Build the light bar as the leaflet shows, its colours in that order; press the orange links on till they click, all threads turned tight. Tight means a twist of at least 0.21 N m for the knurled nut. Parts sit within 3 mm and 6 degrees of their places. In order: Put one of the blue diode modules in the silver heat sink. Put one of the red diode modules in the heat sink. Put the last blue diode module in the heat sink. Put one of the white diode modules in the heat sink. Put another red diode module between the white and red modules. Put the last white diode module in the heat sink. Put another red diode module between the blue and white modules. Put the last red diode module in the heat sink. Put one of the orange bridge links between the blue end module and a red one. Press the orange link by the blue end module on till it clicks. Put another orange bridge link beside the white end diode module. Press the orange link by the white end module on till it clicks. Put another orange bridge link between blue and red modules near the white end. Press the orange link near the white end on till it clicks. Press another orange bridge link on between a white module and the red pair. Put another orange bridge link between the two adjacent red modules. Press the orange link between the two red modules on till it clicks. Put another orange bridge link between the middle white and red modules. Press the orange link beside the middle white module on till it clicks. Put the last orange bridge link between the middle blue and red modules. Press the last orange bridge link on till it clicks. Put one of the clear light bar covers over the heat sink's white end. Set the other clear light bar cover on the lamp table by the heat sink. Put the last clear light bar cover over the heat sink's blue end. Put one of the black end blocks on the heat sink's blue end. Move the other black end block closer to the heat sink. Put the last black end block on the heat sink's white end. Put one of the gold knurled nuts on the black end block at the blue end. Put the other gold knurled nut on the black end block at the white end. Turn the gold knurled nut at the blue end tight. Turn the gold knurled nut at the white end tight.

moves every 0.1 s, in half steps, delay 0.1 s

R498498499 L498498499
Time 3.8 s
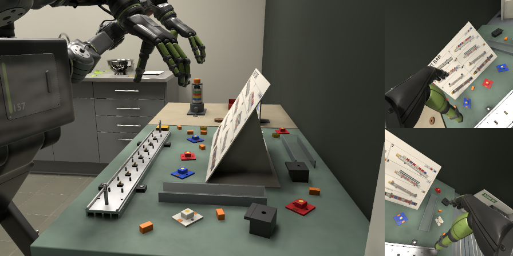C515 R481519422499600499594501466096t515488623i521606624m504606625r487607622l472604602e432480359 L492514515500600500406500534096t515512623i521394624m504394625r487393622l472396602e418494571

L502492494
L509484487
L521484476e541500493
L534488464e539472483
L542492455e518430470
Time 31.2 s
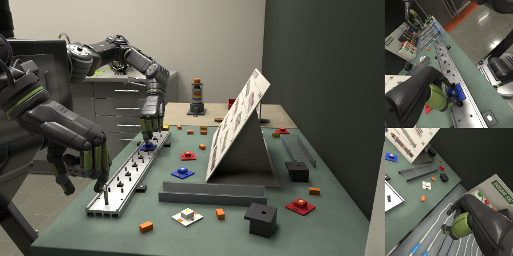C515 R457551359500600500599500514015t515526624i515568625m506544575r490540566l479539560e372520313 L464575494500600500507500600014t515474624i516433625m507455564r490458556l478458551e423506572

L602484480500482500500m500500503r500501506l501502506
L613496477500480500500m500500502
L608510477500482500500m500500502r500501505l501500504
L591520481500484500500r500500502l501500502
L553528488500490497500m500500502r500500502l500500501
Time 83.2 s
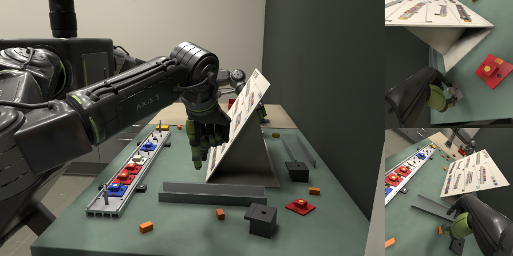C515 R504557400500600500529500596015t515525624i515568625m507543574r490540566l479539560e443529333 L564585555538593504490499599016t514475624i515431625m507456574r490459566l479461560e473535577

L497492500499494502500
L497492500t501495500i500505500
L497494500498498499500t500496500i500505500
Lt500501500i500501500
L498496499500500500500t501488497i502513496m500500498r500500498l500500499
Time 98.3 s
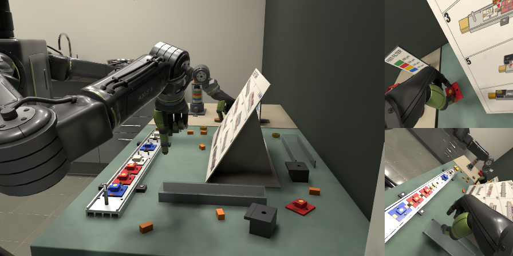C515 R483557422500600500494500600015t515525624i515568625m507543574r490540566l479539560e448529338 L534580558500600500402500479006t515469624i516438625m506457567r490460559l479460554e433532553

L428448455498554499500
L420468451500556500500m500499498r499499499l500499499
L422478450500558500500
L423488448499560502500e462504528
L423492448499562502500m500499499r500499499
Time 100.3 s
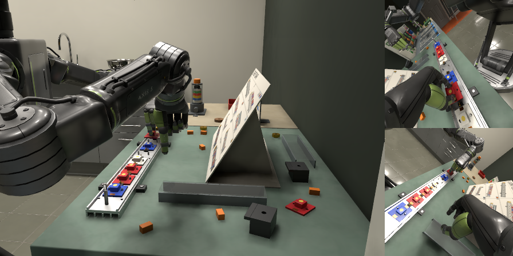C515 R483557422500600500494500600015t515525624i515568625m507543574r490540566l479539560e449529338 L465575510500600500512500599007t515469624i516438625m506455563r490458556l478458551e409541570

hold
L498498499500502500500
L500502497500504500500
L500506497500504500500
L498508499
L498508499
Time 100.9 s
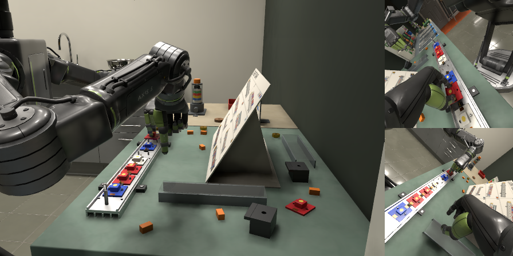C515 R483557422500600500494500600015t515525624i515568625m507543574r490540566l479539560e449529338 L465576510499600500514500599007t515469624i516438625m506455563r490458556l478458551e409541570

L498510499
L497510500
L497510500
L499514502
L500516500
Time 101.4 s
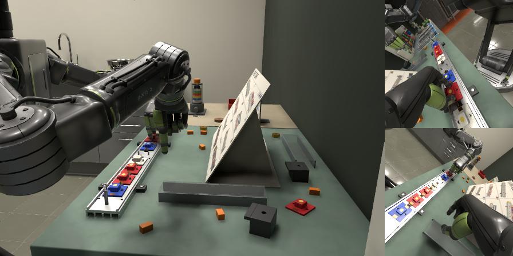C515 R483557422500600500494500600015t515525624i515568625m507543574r490540566l479539560e449529338 L465578510500600500514500599007t515468624i516438625m506455563r490458556l478458551e409542569

L500498500
hold
L498490499
hold
hold
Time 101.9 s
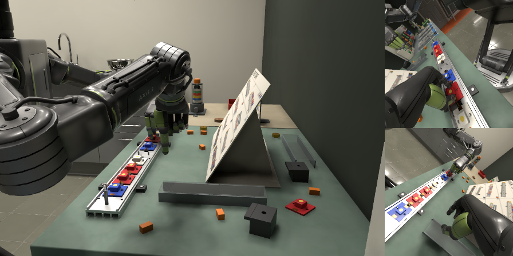C515 R483557422500600500494500600015t515525624i515568625m507543574r490540566l479539560e449529338 L465579510499600500514500599007t516469624i516438625m506455563r490458556l478458551e409543569

hold
L498494499
L498490499
hold
hold
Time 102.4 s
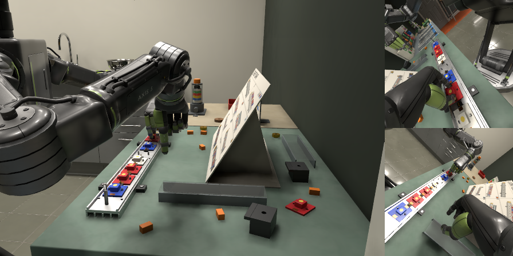C515 R483557422500600500494500600015t515525624i515568625m507543574r490540566l479539560e449529338 L465578510499600500514500599007t516468624i516438625m506455563r490458556l478458551e409542569

hold
hold
hold
hold
L499500502
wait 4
L496498499
L496500499
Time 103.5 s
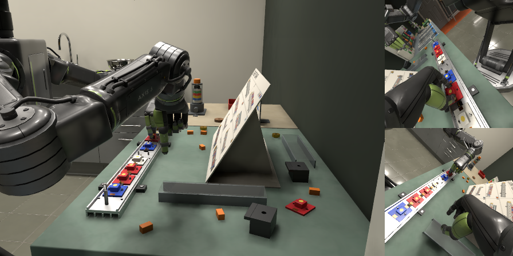C515 R483557422500600500494500600015t515525624i515568625m507543574r490540566l479539560e449529338 L465578510499600500514500599007t516468624i516438625m506455563r490458556l478458551e409542569

L497504500
L497508500
L497510500
L498510499
L498510499
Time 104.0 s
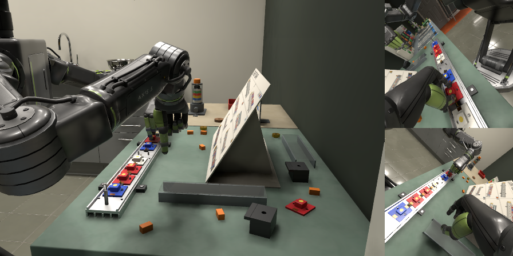C515 R483557422500600500494500600015t515525624i515568625m507543574r490540566l479539560e449529338 L465579510499600500514500599007t516469624i516438625m506455563r490458556l478458551e409543569

L498508499
hold
hold
L500498500
hold
hold
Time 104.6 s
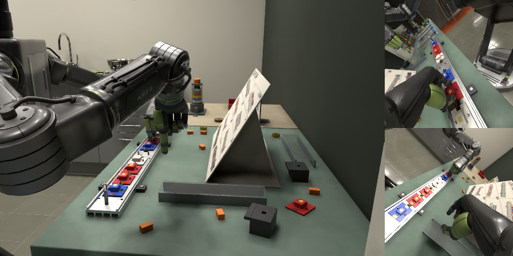C515 R483557422500600500494500600015t515525624i515568625m507543574r490540566l479539560e449529338 L465581510499600500514500599007t516469624i516438625m506455563r490458556l478458551e409543569

hold
hold
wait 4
R508488497500502500500 L497502500t502480493i503520492
R524482494500506500500 L496504499t500497499i500504499
R553484488500514500500 Lt500502500i500498500
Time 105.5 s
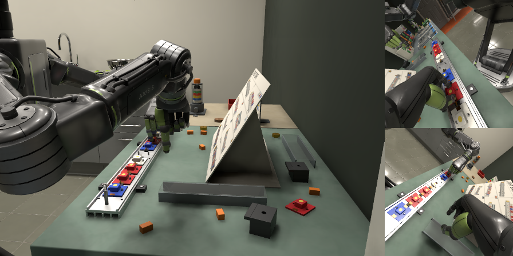C515 R484556422500600500495500600015t515525624i515568625m507543574r490540566l479539560e449529338 L465581510499600500514500599007t516469624i516438625m506455563r490458556l478458551e409544569

R582490479500522500500 Lt500503500i500496500
R599494475500528500500 L497496500t500504500i500494500m500500502r500501501l500501501
R605496475498532499500 L497486500t500504500i500494500r500503503l500502504
R605498475498536499500 L497478500m500502507r500501506l500501503
R605500475500538497500 L497470500t499501500i499499500m500502508r500501505l501502503
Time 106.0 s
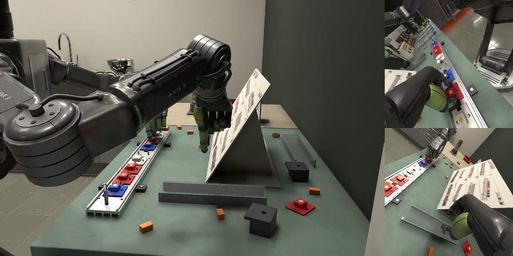C515 R507554416499600500517501599015t515525624i515568625m507543574r490540566l479539560e454529344 L465580510499600500514500599015t516474624i515432625m506455564r490459558l478460553e409543569

R605502475500538497500 L497450500501500498500m500501508l501502503
R603504476498538499500e534486540 L499432502i500501500m500500502r500500502
R603510476498538499500 L498420506m500500502r500500502l501500502
R602518475500536497500 L494420510i500501500m500500502r500500502
R596536475500536497500 L486436528r500500502l500500501
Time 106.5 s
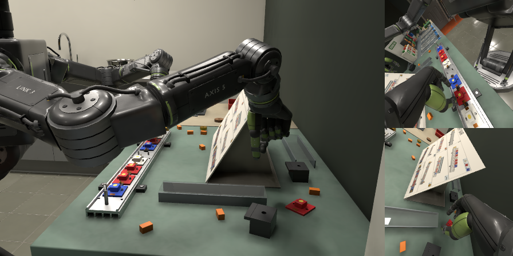C515 R536555409499600500550501586015t515525624i515568625m507543574r490540566l479539560e463527354 L465565510500600500514500599016t515475624i515431625m506457572r490460563l479462557e411538570

R588554479500534497500 L483458544r500500502l500500501
R563572486498528496500 L484482539
R539582492497524497500 L489500525l500499501
R521566494498516499500 L494506510
R505542497
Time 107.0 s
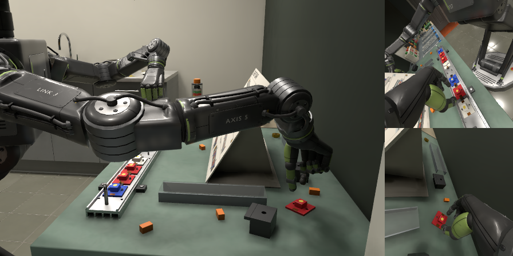C515 R557571404499600500573501568015t515525624i515568625m507543574r490540566l479539560e469530367 L462556518500600500514500599016t515475624i515431625m506457574r490460566l479462559e407534573

R497520500
hold
hold
hold
hold
Re501488498
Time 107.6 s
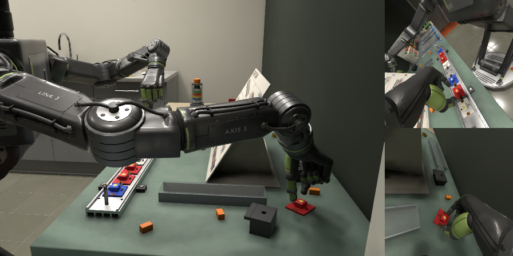C515 R558577404500600500575500566015t515525624i515568625m507543574r490540566l479539560e469533368 L462556519500600500514500599016t515475624i515431625m506457574r490460566l478461559e407534573

Re501480496
R498494499e503478497
Re503476497
R498496499e500476497
Re504476501
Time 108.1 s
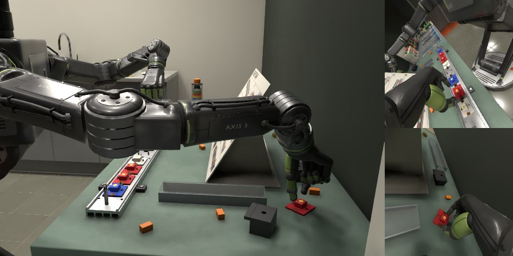C515 R558578404499600500575501567015t515525624i515568625m507543574r490540566l479539560e469528366 L462556519500600500514500599016t515475624i515431625m506457574r490460566l478461559e407534573

Re502478501
Re503478503
hold
R498496499500500497500
hold
